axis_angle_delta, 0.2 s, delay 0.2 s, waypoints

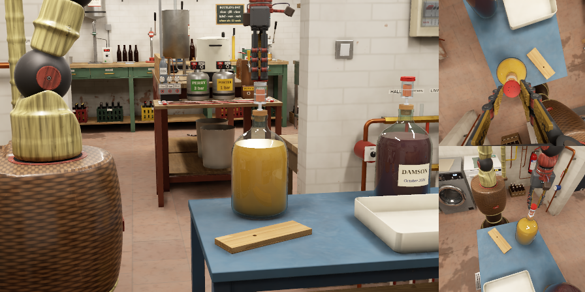R 618 117 411, 0 0 -100, -41 -91 0, 39. Camera 32 -1399 527, 29 94 -20, 96 -29 -1

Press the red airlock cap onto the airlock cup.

position: 0.1 0.1 -0.1; rotation: -0.48 0.81 -0.33 0.1; gripper: 3.0
